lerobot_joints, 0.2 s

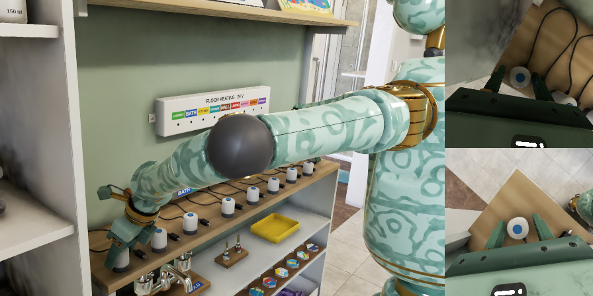R joints 86 35 -101 39 -134 104 -79, 563 -480 30, -24 -35 -91, -81 58 -1, 56. L joints 96 76 -116 93 -129 49 -141, 510 520 34, 40 15 -90, 33 -94 -1, 56. Torso joints 288. Base. Camera -116 923 515, 62 -73 -30, -75 -66 5
{"right_j1.pos": 85.7, "right_j2.pos": 35.1, "right_j3.pos": -101.3, "right_j4.pos": 39.3, "right_j5.pos": -133.9, "right_j6.pos": 103.6, "right_j7.pos": -78.5, "right_grip.pos": 51, "left_j1.pos": 95.5, "left_j2.pos": 75.6, "left_j3.pos": -116.3, "left_j4.pos": 92.6, "left_j5.pos": -128.6, "left_j6.pos": 49.0, "left_j7.pos": -140.8, "left_grip.pos": 51, "t1.pos": 288.1, "forward.pos": 0.0, "left.pos": 0.0, "turn_left.pos": 0.0}

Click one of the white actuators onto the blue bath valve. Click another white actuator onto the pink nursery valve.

{"right_j1.pos": 85.8, "right_j2.pos": 35.4, "right_j3.pos": -101.1, "right_j4.pos": 39.4, "right_j5.pos": -133.6, "right_j6.pos": 103.7, "right_j7.pos": -78.9, "right_grip.pos": 15, "left_j1.pos": 95.4, "left_j2.pos": 75.7, "left_j3.pos": -116.1, "left_j4.pos": 92.3, "left_j5.pos": -127.7, "left_j6.pos": 48.7, "left_j7.pos": -141.1, "left_grip.pos": 15, "t1.pos": 288.0, "forward.pos": 0.0, "left.pos": 0.0, "turn_left.pos": 0.0}
